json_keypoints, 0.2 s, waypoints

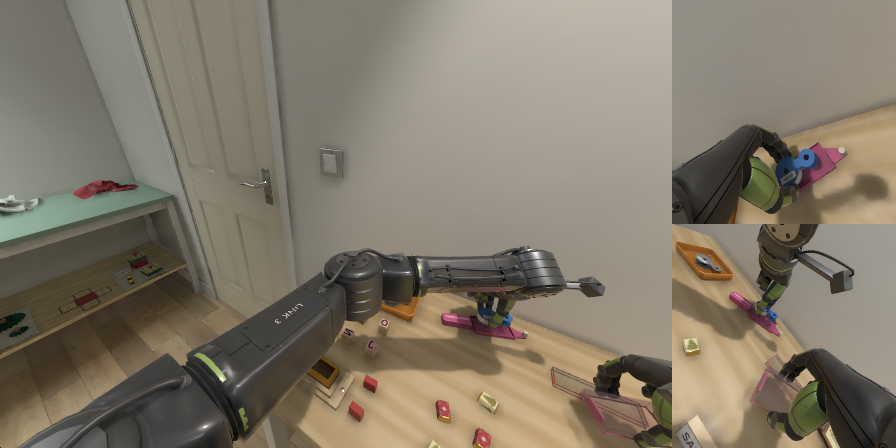R 505 -193 78, 0 0 -100, 93 38 0, 48, tips 15 16 124, 23 80 126, 6 80 125, -10 43 55, -22 42 50. L 637 -7 51, -1 -1 -100, -92 -39 1, 35, tips 15 -21 124, 23 -71 125, 6 -71 125, -10 -42 56, -22 -41 51. Base. Camera 98 51 497, 73 52 -46, 58 -82 0
{"right": {"points": [505.2, -192.8, 197.7, 473.1, -205.9, 77.8, 536.5, -180.0, 77.6], "thumb": [14.7, 16.4, 124.2], "index": [22.9, 79.8, 125.5], "middle": [6.3, 80.0, 125.1], "ring": [-10.1, 43.2, 55.4], "little": [-21.9, 42.0, 50.4]}, "left": {"points": [638.4, -5.5, 170.6, 611.7, -17.4, 51.0, 662.4, 4.2, 50.3], "thumb": [14.9, -20.7, 124.1], "index": [23.5, -70.6, 125.3], "middle": [5.9, -71.0, 124.9], "ring": [-10.3, -42.0, 56.3], "little": [-21.8, -41.5, 50.8]}, "base": [0.0, 0.0, 0.000]}

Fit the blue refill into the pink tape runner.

{"right": {"points": [505.2, -192.5, 197.8, 479.7, -202.8, 77.9, 529.8, -182.4, 77.7], "thumb": [18.2, 60.4, 108.3], "index": [21.0, 54.7, 120.4], "middle": [5.4, 56.3, 117.9], "ring": [-10.2, 43.5, 55.2], "little": [-21.3, 41.1, 50.9]}, "left": {"points": [643.0, -7.9, 166.2, 623.9, -17.1, 46.4, 661.2, -1.3, 46.1], "thumb": [15.9, -34.6, 121.4], "index": [22.5, -62.9, 123.6], "middle": [5.8, -64.9, 123.0], "ring": [-10.6, -42.2, 56.1], "little": [-21.2, -40.8, 51.3]}, "base": [-0.2, 0.0, 0.000]}
